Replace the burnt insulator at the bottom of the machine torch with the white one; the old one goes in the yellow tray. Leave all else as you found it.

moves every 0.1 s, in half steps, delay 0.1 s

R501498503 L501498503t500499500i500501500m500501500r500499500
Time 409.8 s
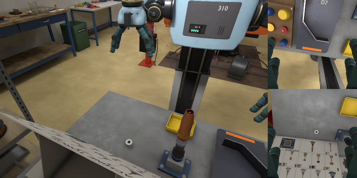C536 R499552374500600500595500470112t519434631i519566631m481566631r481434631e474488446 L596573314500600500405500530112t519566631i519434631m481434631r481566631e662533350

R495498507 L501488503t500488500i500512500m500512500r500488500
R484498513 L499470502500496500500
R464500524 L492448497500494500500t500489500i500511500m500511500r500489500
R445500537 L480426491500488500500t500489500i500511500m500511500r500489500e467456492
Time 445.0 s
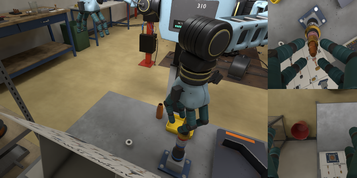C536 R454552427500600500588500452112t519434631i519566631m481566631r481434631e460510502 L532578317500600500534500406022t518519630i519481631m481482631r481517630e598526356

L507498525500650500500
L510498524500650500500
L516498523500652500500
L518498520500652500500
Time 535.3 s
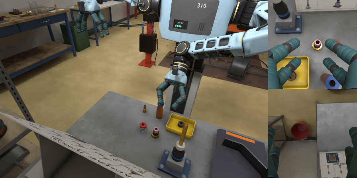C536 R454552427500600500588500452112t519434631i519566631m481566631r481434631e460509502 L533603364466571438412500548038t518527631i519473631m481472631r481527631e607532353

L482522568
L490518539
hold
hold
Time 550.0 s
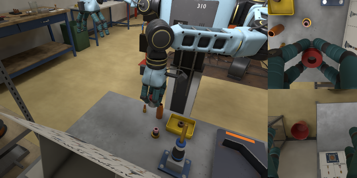C536 R454552427500600500588500452112t519434631i519566631m481566631r481434631e460509502 L517585347500600500453500412003t519509630i519489630m481490630r481510630e593538358

L526442467t499498499i500503499m500503499r500497499
L528444463t499499499i500502499m500502499r500498499
L530448460i500501499m500502499r500499499
L532454457t499499500i500501500m500501500
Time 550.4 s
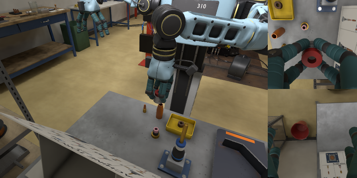C536 R454552427500600500588500452112t519434631i519566631m481566631r481434631e460509502 L521576341500600500453500411005t519509630i519488630m481489631r481510630e595533356

L534462455r500499500
L536470452t499497499i500504499m500504498r500496499
L540480450m500504498r500497499
L541486448t499498499i500503499m500503499r500498499
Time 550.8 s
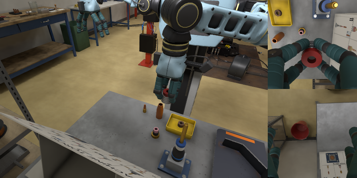C536 R454552427500600500588500452112t519434631i519566631m481566631r481434631e460509502 L525571334500600500453500412005t519509631i519488631m481489631r481510630e597531356

L541494448i500502499m500502499
L538498449t499499500i500501500r500499500
L537502450m500501500
L534506455
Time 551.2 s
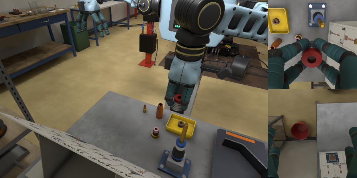C536 R454552427500600500588500452112t519434631i519566631m481566631r481434631e460510502 L532570324500600500453500412006t519510631i519488631m481488631r481511631e601530354

L533508460i500501500r500499500
L526514469
L518520481r500500499
L511520491i500500499m500501499
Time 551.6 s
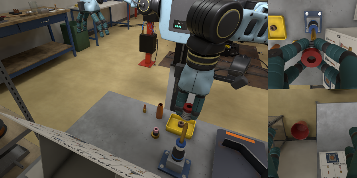C536 R454552427500600500588500452112t519434631i519566631m481566631r481434631e460510502 L536573319500600500453500412006t519510631i519487631m481488631r481511631e603531354

L507514497t500499499
hold
hold
Lt499498500i500503499m500504499r500497500
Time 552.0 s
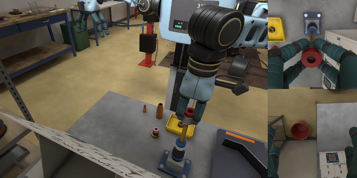C536 R454552427500600500588500452112t519434631i519566631m481566631r481434631e460510502 L536575318500600500453500412006t519510631i519487631m481487631r481511630e603532354

Lt499495499i500508498m500509497r500492498
Lt499493497i500512496m500513495r500488496
L503502499t500494498i500509497m500509497r500491497
L503506499t500496498i500505498m500506498r500494498
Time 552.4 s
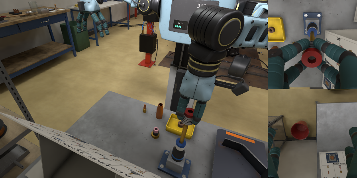C536 R454552427500600500588500452112t519434631i519566631m481566631r481434631e460510502 L536575318500600500453500412004t519509631i519489630m481489631r481510630e603532353

L503512499t499498499i500503499m500504499r500496499
L503516499i500502499m500503499r500497499
L504518501t499499499i500502499m500503499r500498499
L503522502i500502499m500502499
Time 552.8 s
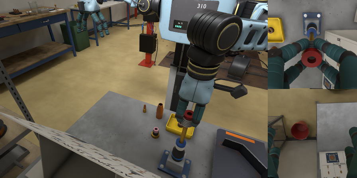C536 R454552427500600500588500452112t519434631i519566631m481566631r481434631e460510502 L536577318500600500453500412005t519509631i519488631m481488631r481510631e603533354

L503524502t500499500i500501500r500499499
L503528502
L503532502m500502499
L503536502r500499500
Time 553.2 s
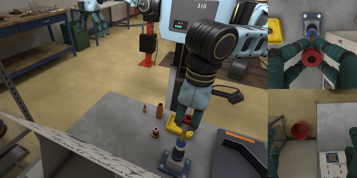C536 R454552427500600500588500452112t519434631i519566631m481566631r481434631e460510502 L536581318501600500453500411006t519510631i519487631m481488631r481511631e603534353

L503542502t499499500
L504548501m500501500
L504556501i500501500
L504560501
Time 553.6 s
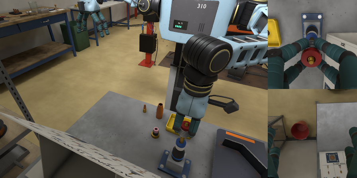C536 R454552427500600500588500452112t519434631i519566631m481566631r481434631e460510502 L536588318501600500453500412006t519510632i519487631m481487631r481511631e604537354

L503554502
L503544502i500501499
L503526502
L503512502
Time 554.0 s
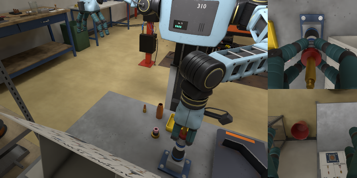C536 R454552427500600500588500452112t519434631i519566631m481566631r481434631e460510502 L536598318501600500453500412006t519510632i519487631m481487632r481511631e604542354

Lr500500499
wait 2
Lt500500499
Lt500500499i500501500m500501500
Lt500501500i500499500m500499500r500501500
Lt500503500i500496500m500496500r500503500
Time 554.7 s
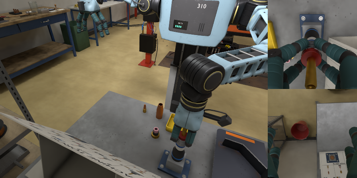C536 R454552427500600500588500452112t519434631i519566631m481566631r481434631e460510502 L536598318500600500453500412007t519510631i519487631m481487632r481512630e604542354

Lt500505501i500494500m500494500r500505501
Lt499513500i500488500m500489500r500511501
Lt499511500m500492500
L503500502t500506499i500497500m500497499r500505500
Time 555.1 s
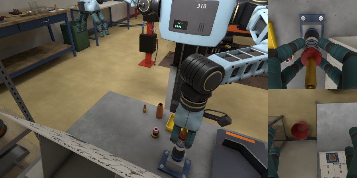C536 R454552427500600500588500452112t519434631i519566631m481566631r481434631e460510502 L536598318500600500453500412023t519519632i519479631m481480632r481518631e604542354

Li500502500
Lt500499500
L504496501m500501500
L503476499
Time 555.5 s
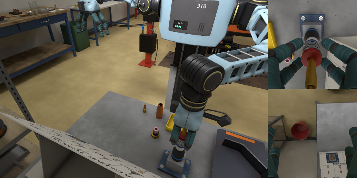C536 R454552427500600500588500452112t519434631i519566631m481566631r481434631e460510502 L536598318500600500453500412027t519522631i519478631m481479631r481521631e604542354

L502452501
L502428501
L503412502
L503402502
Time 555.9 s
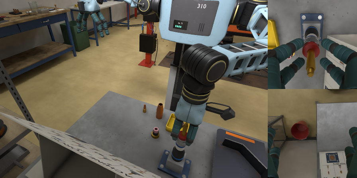C536 R454552427500600500588500452112t519434631i519566631m481566631r481434631e460510502 L536591318500600500453500411026t519521631i519479631m481479631r481521631e604540354

L495404507500496500500
L467420526500488500500
L435444552500476500500
L417470581500464500500
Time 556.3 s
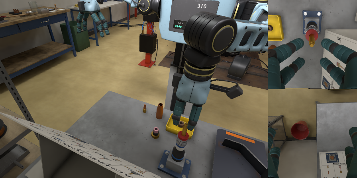C536 R454552427500600500588500452112t519434631i519566631m481566631r481434631e460509502 L532575321500600500458500409026t519521631i519479631m481479631r481521631e600532355

L419496607500454500500
L445532618500448500500
L476568615502444501500e503556499
L502602596502442501500
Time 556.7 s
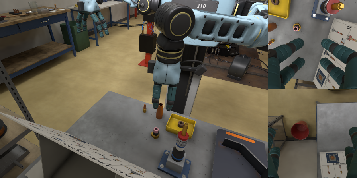C536 R454552427501600500588500452112t519434631i519566631m481566631r481434631e460509502 L521577336501600499480499402026t519521631i519479631m481479631r481521631e594532357

L512626574502440501500
L514642554502442501500
L511648540502444501500
L511644530502452501500
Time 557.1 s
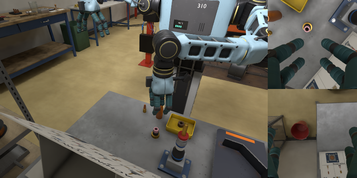C536 R454552427500600500588500452112t519434631i519566631m481566631r481434631e460509502 L522597347500600499513499401026t519521631i519479631m481479631r481521631e598544357

L508632523502458501500
L509606516502470501500
L506580509499478502500
L505548503
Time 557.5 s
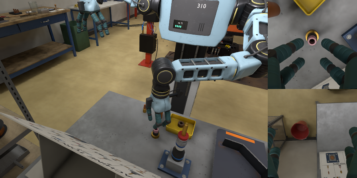C536 R454552427500600500588500452112t519434631i519566631m481566631r481434631e460509502 L523619351500600500536500407026t519521631i519479631m481479631r481521631e599556359

hold
hold
hold
hold
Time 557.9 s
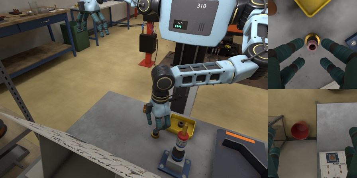C536 R454552427500600500588500452112t519434631i519566631m481566631r481434631e460509502 L523622351500600500538500408026t519521631i519479631m481479631r481521631e599557360

L504516501
L502534501
L502552501
L502558501
L503556502
